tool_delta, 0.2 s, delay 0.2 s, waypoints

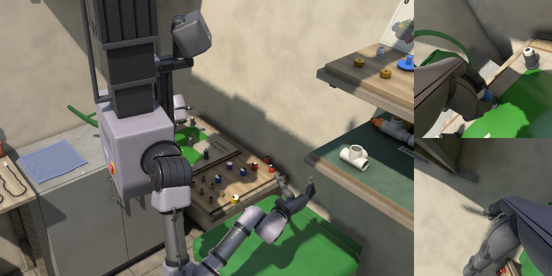R 293 1014 1228, -3 -21 98, 98 19 7, 96, tips 15 -12 123, 26 105 124, 5 106 125, -16 106 122, -40 102 103. L -170 1303 2001, 0 100 2, 42 2 -91, 20, tips 15 -31 123, 22 -66 125, 5 -66 124, -12 -43 55, -28 -40 51. Base. Camera 1385, 0 57 82, 100 0 0

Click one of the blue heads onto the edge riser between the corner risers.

R501499497500500500500 L497503505498499499485t507454472i498526489m500524488r500500500l500500500 B500500500
